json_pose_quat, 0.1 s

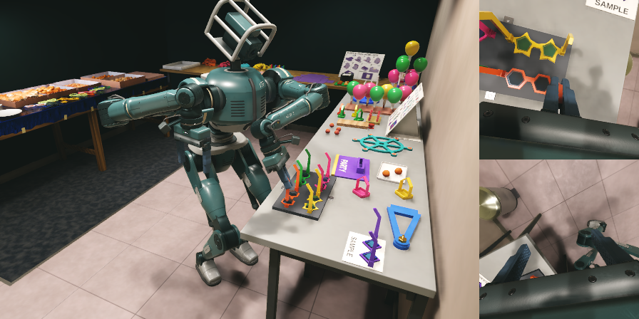R 356 -386 920, 0 0 -100, -97 -24 0, 100. L 475 -98 810, 42 24 -88, 49 -87 0, 5. Base. Camera 1160 -794 1349, -74 53 -42, 58 81 1
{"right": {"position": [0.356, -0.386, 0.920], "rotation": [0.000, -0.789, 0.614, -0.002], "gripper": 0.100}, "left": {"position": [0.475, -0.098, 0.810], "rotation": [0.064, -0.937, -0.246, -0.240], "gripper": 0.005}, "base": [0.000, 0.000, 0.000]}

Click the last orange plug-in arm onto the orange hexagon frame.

{"right": {"rotation": [0.001, -0.789, 0.614, -0.002]}, "left": {"position": [0.475, -0.098, 0.800], "gripper": 0.000}}
